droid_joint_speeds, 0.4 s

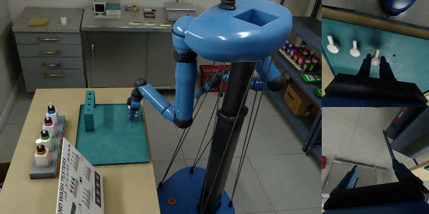R joints -5 -60 143 -3 -52 6, 211 -215 78, 52 0 -85, 0 100 0, 94. L joints 0 -12 121 -9 -101 47, 383 252 45, 14 16 -98, -76 65 0, 27. Torso joints 743. Base. Camera -662 1274 1160, 51 -63 -58, -74 -66 7

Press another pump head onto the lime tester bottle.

[-0.05, 0.00, 0.00, -0.03, -0.01, 0.06, 0.00, 0.52, 0.28, 0.09, -0.14, -0.39, -0.30, 1.00, 0.000, 0.000, 0.000, 0.000]
